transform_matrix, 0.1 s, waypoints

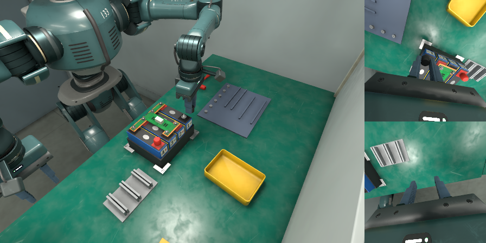R 400 -372 991, 0 0 -100, 8 -100 0, 46. L 467 77 949, 0 0 -100, 27 -96 0, 22. Base. Camera 791 -312 1425, -47 49 -73, 76 65 -4
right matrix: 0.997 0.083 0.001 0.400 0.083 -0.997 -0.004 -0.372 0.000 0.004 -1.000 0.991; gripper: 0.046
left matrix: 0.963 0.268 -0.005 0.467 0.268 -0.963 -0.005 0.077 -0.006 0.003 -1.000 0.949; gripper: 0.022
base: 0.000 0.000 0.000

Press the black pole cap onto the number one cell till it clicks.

right matrix: 0.997 0.075 0.000 0.400 0.075 -0.997 -0.001 -0.372 0.000 0.001 -1.000 0.991
left matrix: 0.967 0.254 -0.009 0.451 0.254 -0.967 -0.008 0.058 -0.011 0.005 -1.000 0.950; gripper: 0.000
